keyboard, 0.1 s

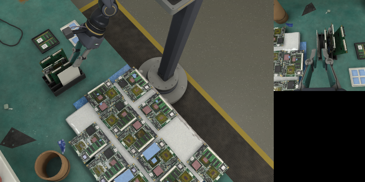R -175 785 423, -51 76 -40, -61 0 79, 12. Camera 925, 4 93 37, 100 -4 0

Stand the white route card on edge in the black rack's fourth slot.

> a1 r2 w3
